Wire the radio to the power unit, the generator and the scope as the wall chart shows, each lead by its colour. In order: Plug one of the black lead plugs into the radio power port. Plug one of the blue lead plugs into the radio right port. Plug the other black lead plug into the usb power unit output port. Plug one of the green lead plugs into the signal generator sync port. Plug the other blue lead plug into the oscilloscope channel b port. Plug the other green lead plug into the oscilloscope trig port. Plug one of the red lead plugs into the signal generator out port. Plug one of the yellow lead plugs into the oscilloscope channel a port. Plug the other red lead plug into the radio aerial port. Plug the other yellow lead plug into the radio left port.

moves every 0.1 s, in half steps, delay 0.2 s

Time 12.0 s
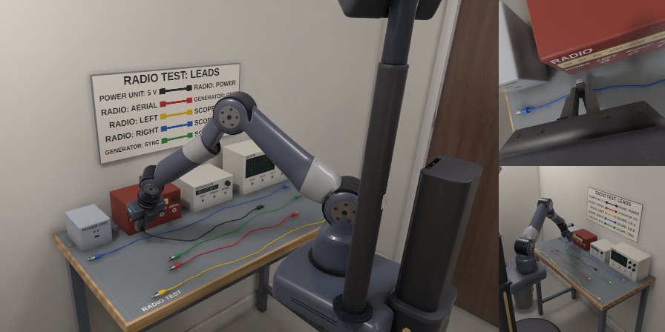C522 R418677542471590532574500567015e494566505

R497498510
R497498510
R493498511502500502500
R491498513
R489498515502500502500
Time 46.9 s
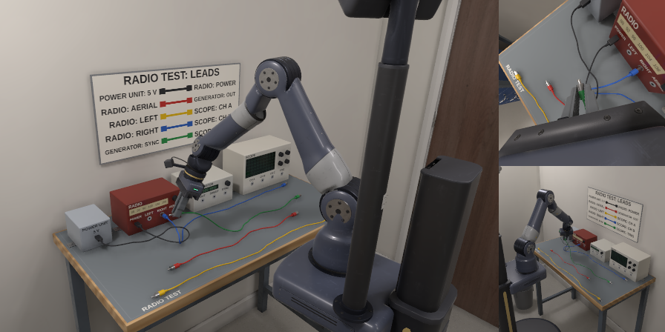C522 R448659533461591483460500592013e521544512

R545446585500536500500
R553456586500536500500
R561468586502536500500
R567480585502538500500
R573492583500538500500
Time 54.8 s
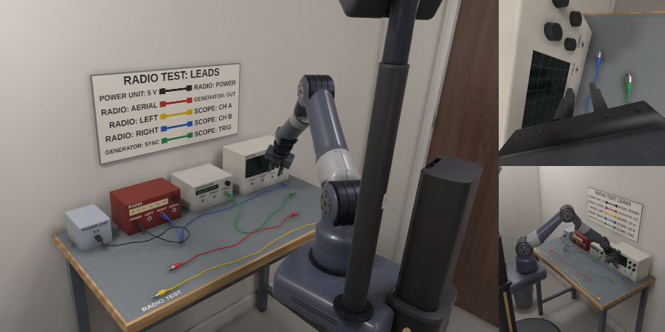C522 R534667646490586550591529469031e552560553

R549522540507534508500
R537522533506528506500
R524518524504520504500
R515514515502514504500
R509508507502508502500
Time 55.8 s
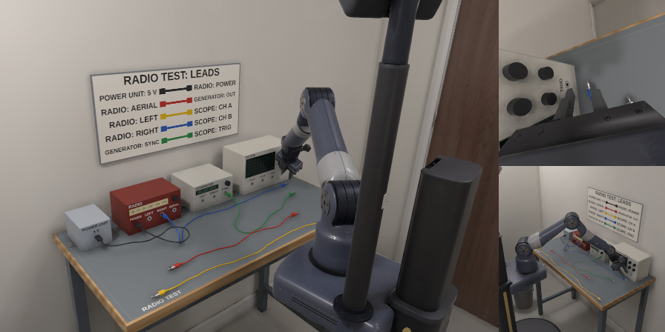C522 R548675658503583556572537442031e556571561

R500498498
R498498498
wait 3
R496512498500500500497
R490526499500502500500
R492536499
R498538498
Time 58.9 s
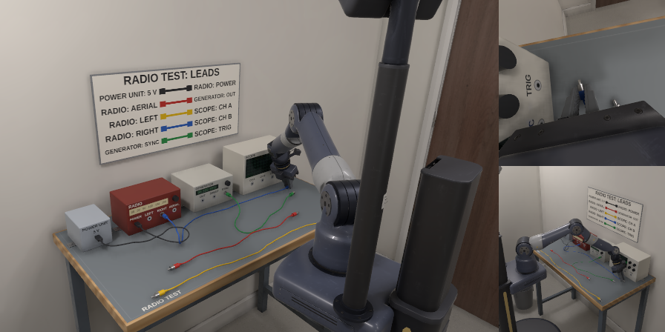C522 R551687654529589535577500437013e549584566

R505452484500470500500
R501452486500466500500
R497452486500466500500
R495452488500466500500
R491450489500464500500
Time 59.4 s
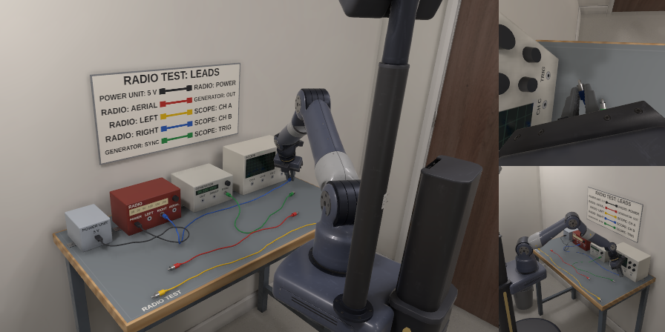C522 R552675650519589541590500457013e552572561

R487454485500464500500
R484456481500464500500
R482460473500464500500
R479466467500464500500
R473480464500464500500
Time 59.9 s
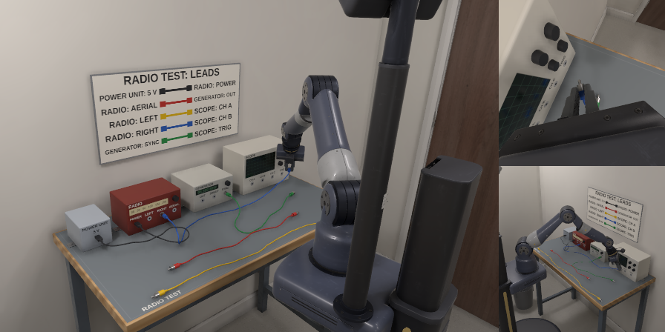C522 R548663647505589546599500489013e556560554

R469496462500464500500
R463512467500464500500
R462522477498464500500
R463530487498464500500
R465534493500462500500
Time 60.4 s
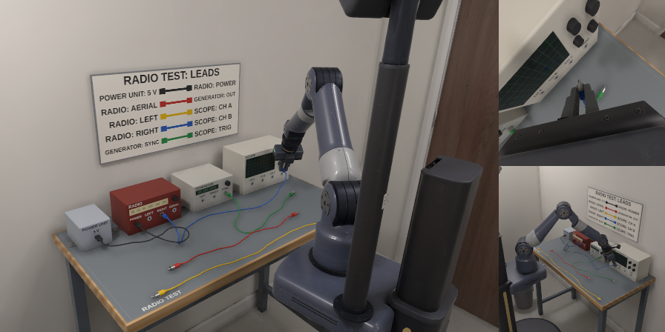C522 R541661638491589545598500519013e557554548

R466536499502462500500
R468538500500464500500
R472538504500466500500
R476534506500468500500
R484524503500476500500
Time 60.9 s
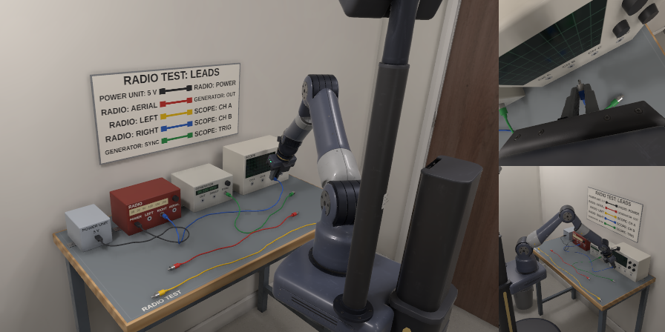C522 R531671637475589538584500554013e555560553

R488516503500484500500
R492510503502492500500
R496508500
hold
hold
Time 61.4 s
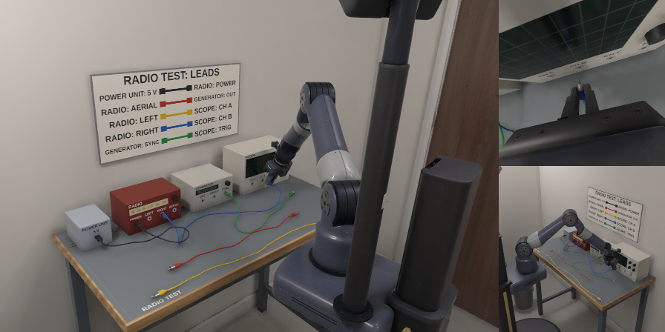C522 R527677639470589534575500567013e555566558

R500498498
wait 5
R499500510
R496502520
R494502521
R491500517
R491498513
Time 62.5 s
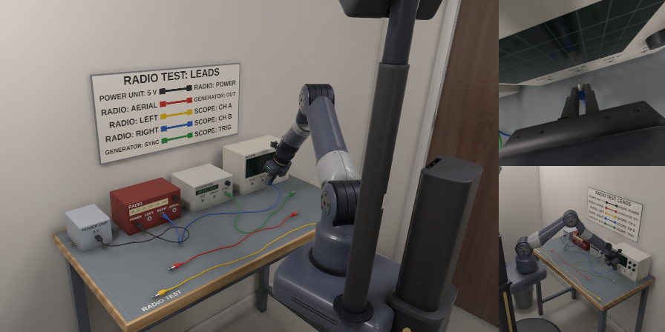C522 R526678641470589534574500567013e555568559

R493498509
R493498509
R491498511502500502500
R487498515
R483498519504500502500
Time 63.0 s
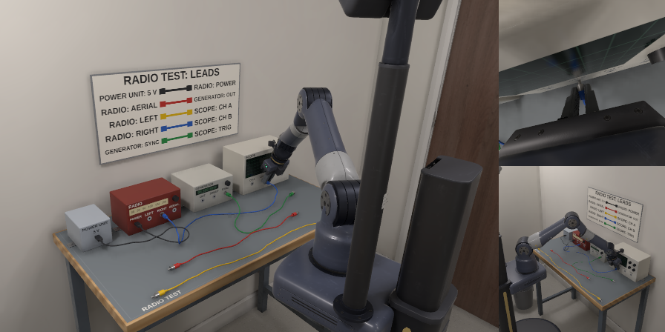C522 R524678645470589534574500567013e553571561

R480498524
R480498524506500504500
hold
hold
R491498513504500504500
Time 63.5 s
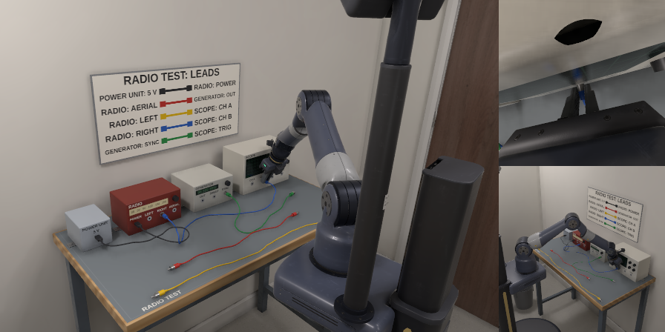C522 R523678646469589533574501567013e553573562

R498498504504500502500
R500498500502500500500
R502498496
hold
hold
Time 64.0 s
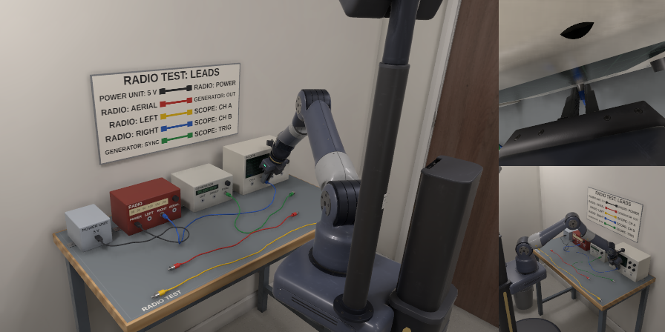C522 R523678646470589533574500567013e553572561

R502498496500500500518
hold
hold
hold
R502496498
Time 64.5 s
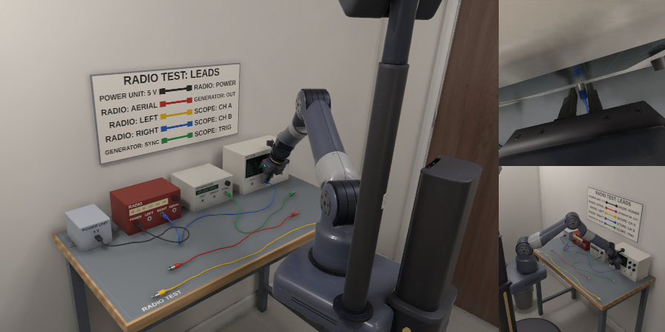C522 R523678646470589534574500567025e553572561

R509484491500504500500
R517472483500508500500
R521468482502518502500
R521472484500530502500
R521474484500536500500
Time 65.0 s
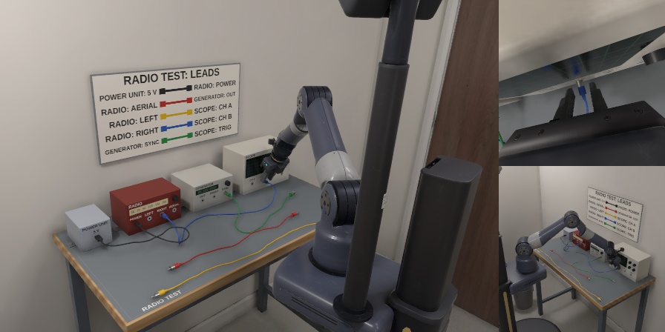C522 R525675644471589534576500565031e554568559

R521474486500536500500
R523476486500536500500
R527478488500536500500
R529482490502536500500
R533486489502538500500
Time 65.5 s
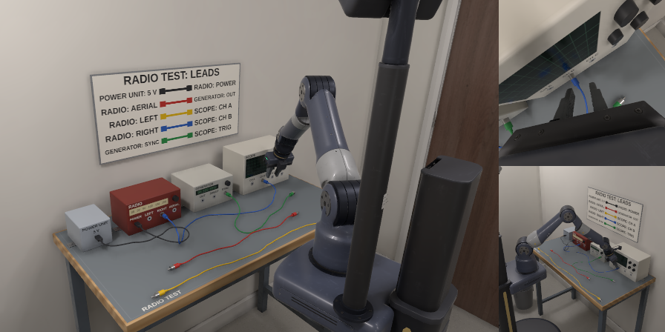C522 R531668640482589542593500538031e553560553

R535492491500538500500
R536496495500538500500
R536504497500538502500
R534512495500536502500
R532518494500536500500
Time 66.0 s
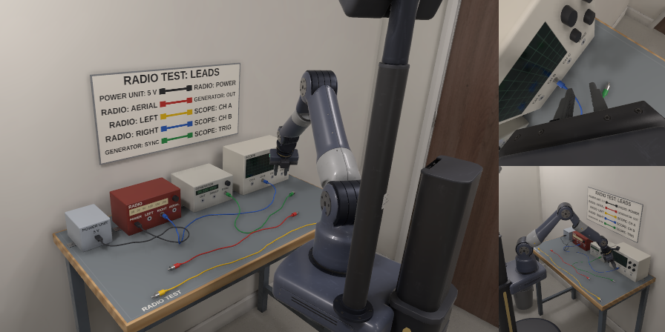C522 R540666638498589546600500504031e553556550

R529520492500538500500
R525522492502538500500
R523524492502538500500
R523524490500536500500
R519522492500534500500
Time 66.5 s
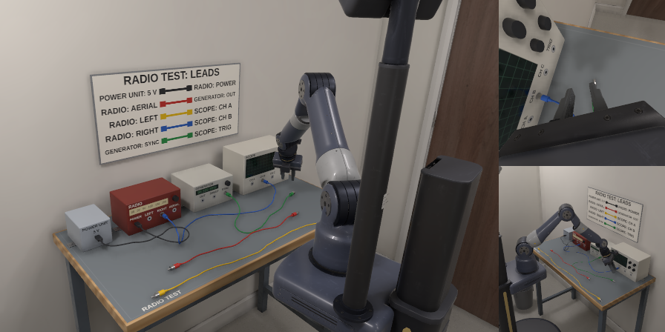C522 R548670637513588545596500470031e552559552

R515518493500526500500
R510512495500518500500
R506506496500512500500
R504504498
R502500498500502500500
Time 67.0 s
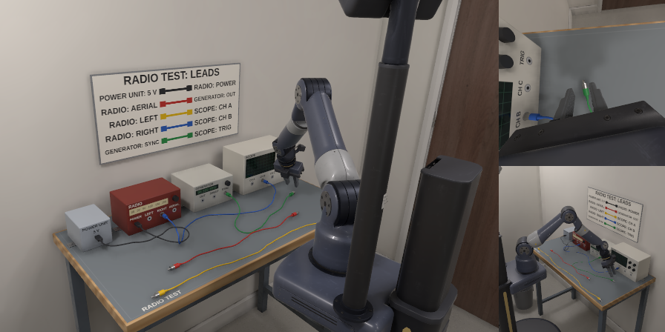C522 R552676635525588540585500447031e551563555

hold
hold
hold
R502514500
R502528500
R502538498
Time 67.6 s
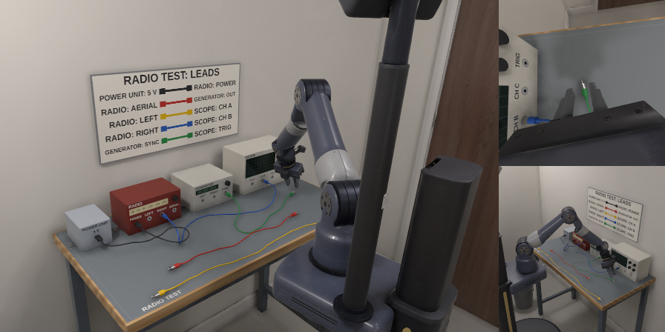C522 R553677635527588538582500443031e550563555

R500536498
R500530498502500500500
R500520498
R502510498
hold
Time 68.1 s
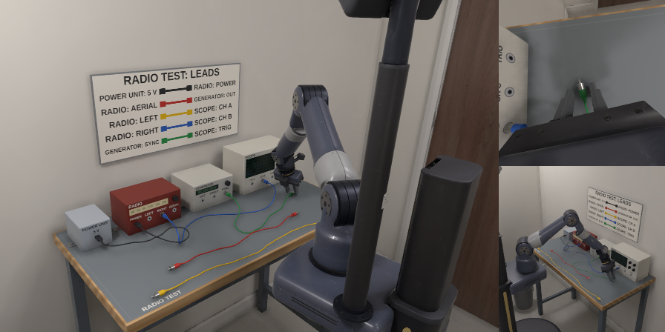C522 R553685635527588538582500443031e550569559

hold
R500498498500500500476
hold
hold
hold
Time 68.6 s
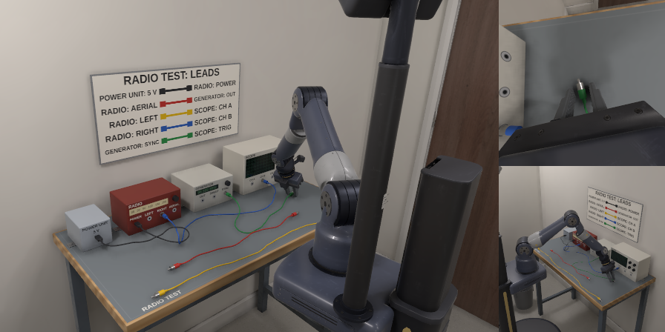C522 R553687635527588539582500443025e549570559

hold
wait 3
R500484500500494500500
R500468502500488500500
R500456502500478500500
R500452504500470500500
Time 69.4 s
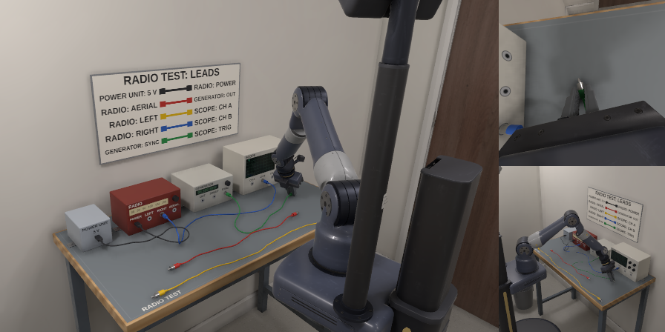C522 R553686635526588539583500445013e550569559

R500452504500466500500
R498450506500464500500
R498450506500462500500
R501450508500462500500
R501452512500464500500
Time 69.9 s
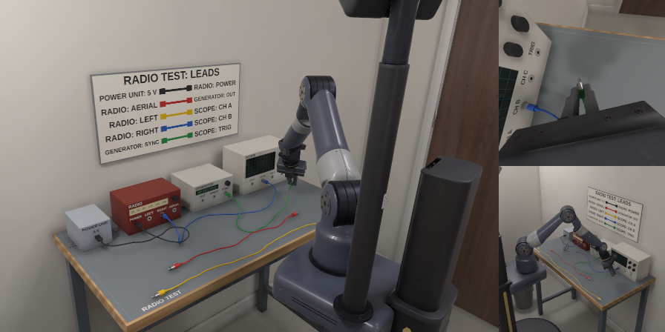C522 R552674637514588545595500469013e554560553

R503454516500464500500
R506464524500462498500
R506476532500462498500
R503498536500462500500
R499518538502462500500
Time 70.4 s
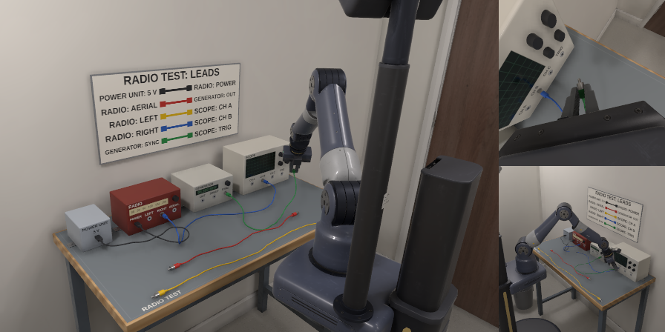C522 R553662641498588547600500503013e560554549

R495530537502462500500
R493534533500462500500
R490534527500462500500
R490536525502462500500
R490536523502464500500
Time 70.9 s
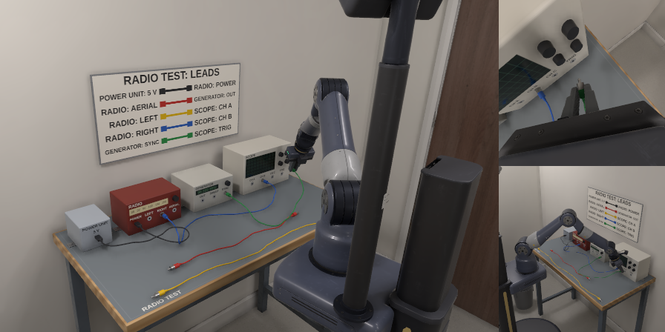C522 R552666651482588543593501538013e565564557

R490532521500468498500
R491524515500476498500
R495516508500484500500
R496510504502490500500
R498506504
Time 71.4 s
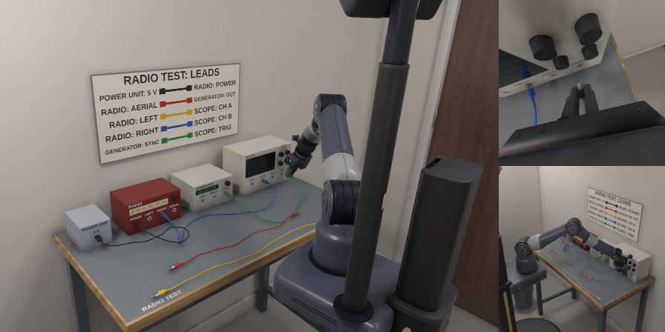C522 R549676658470588536577500564013e567577565

R498502502500500500500
hold
hold
hold
hold
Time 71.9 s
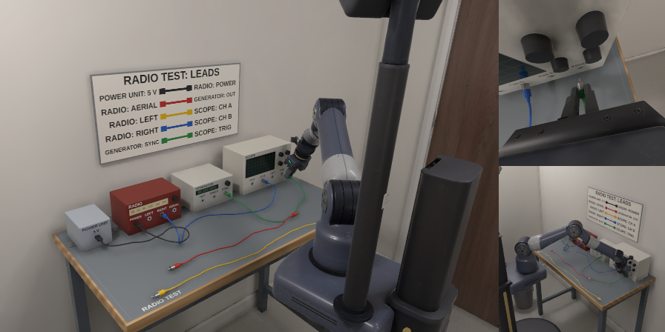C522 R549678659469588535574500567013e567580566

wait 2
R501500508502500502500
R499502516
R497502518
R493498517
R493498513
R493498509502500502500
R490498507
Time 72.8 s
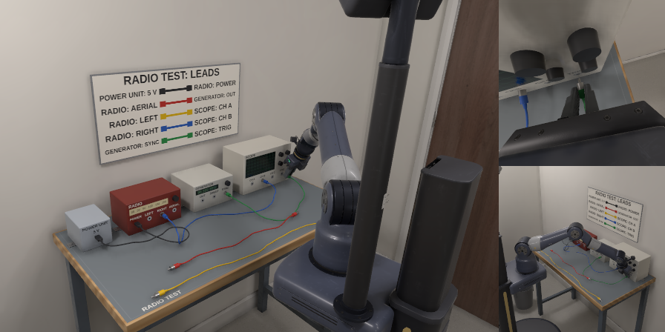C522 R548678663468588535574500567013e567584568

R489498509502500502500
R487498513
R483496517504500502500
R481496519
R483496519504500504500
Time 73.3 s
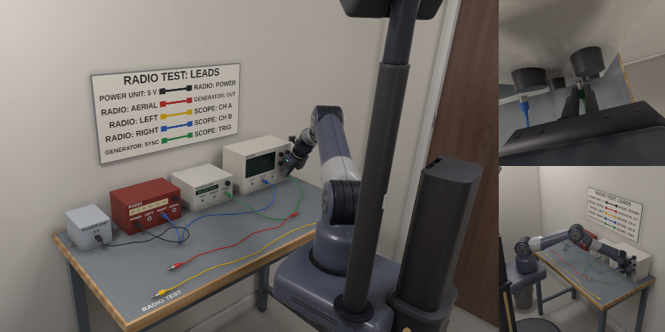C522 R546678665467587536574501567013e566587569

R481496519
R483496519508502503500
hold
hold
R491496511506500502500
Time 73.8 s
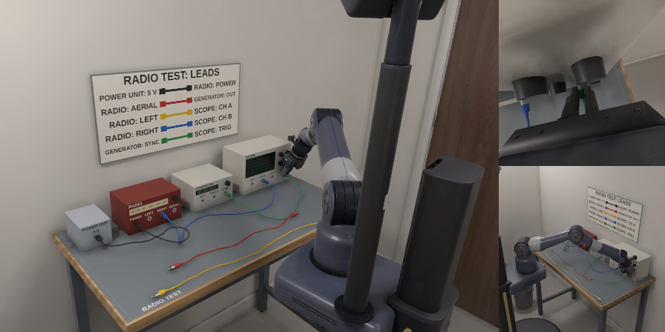C522 R545678666467588535574501567013e566589570

R496496502504500502500
R500498498502500502500
R502498496
R502498496500500500500
hold
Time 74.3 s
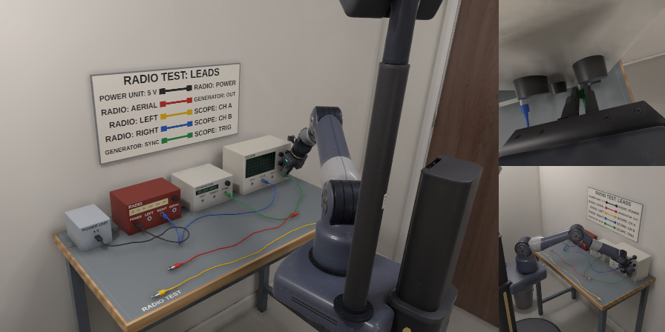C522 R545678666467587536574500567013e566587569

hold
R502498496500500500518
hold
hold
R500496498
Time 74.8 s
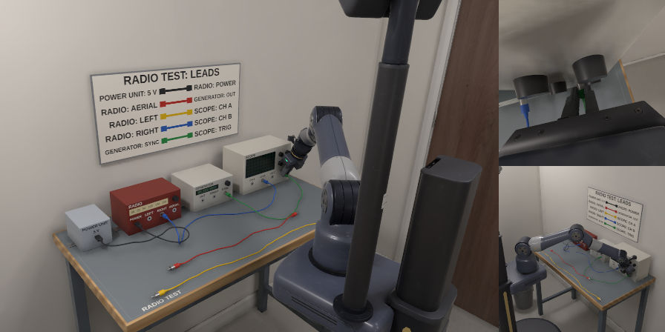C522 R545678666467587536574500567015e566587569

R500494496
R507482485500502500500
R516470473500508500500
R521464460500520500500
R520464450500530498500
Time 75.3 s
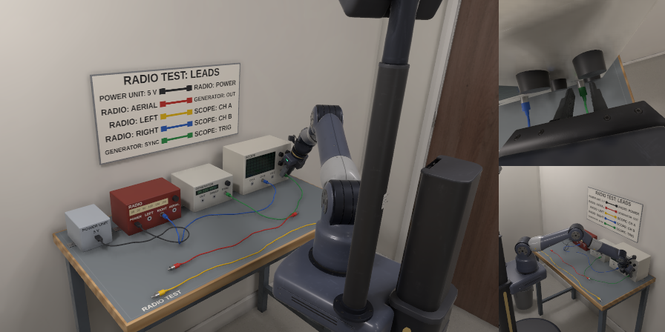C522 R546677664468587536575500566031e566585568

R516470443498534498500
R511474439498536500500
R509480435498538500500
R507484435498538500500
R505488433498538500500
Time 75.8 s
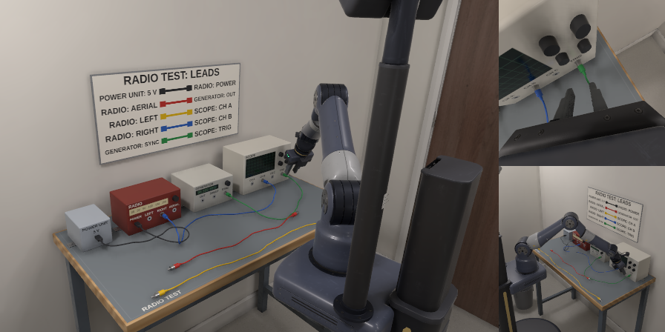C522 R551669653477588542588500547031e565565558

R503492434498536498500
R501494434496536500500
R499496432496538500500
R499498432498538500500
R497500432498538500500
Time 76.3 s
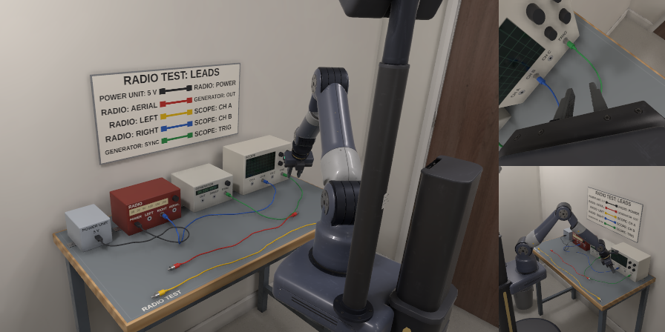C522 R552666633495589546599500511031e561553548

R499504432498538502500
R501506434498538502500
R501510432498540500500
R499512432498538500500
R501516434498538502500
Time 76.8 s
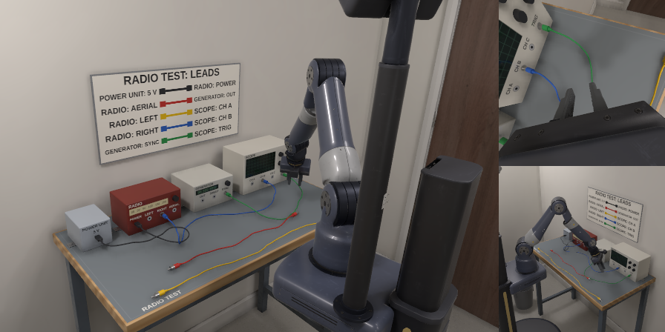C522 R551666617509590544598501480031e556546539

R501522436498538502500
R501528442498536502500
R502532446498536502500
R501528458498528502500
R502522472498520500500
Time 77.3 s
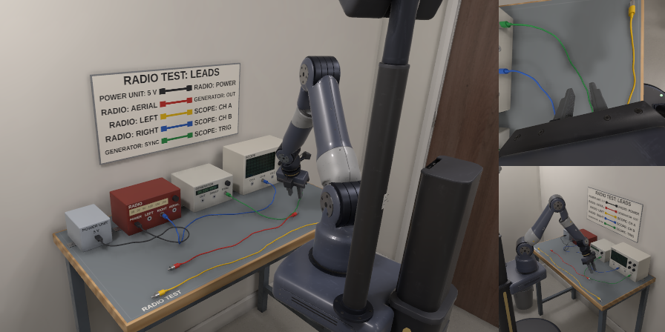C522 R551672598523590536583500444031e550545537

R503514484498512500500
R501508492500506500500
hold
hold
hold
